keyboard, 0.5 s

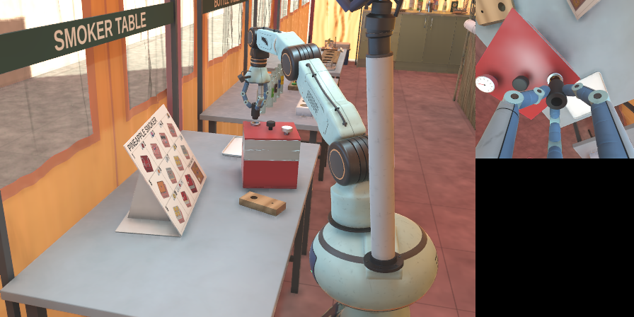R 82 506 1833, -2 100 0, -28 -1 96, 26, tips 0 -17 146, 19 11 146, -21 12 146. Base. Camera 785, 1 37 93, 100 -2 0

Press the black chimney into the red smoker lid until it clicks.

> f25 l1 x15 thumb 0 -3 2 index 4 2 3 middle -5 2 4
